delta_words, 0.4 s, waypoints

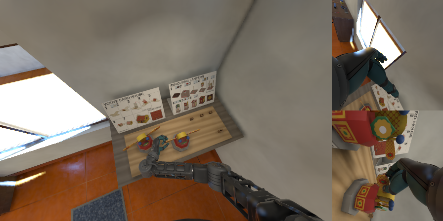R 3 770 153, 77 54 34, -36 -8 93, 17, tips 15 31 124, 24 63 125, 6 63 125, -10 40 66. L -378 148 129, 22 54 81, 95 -31 -6, 96, tips 15 12 123, 21 -106 124, 4 -106 125, -13 -107 122. Base. Head -9 63. Camera 927, 0 89 45, 100 0 0

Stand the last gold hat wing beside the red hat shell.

R right 6 up 67 near 26 tipnear 2 tipleft 8 open 1t500500500i500501500m500500500r500500500 L right 0 B500500500 E500500
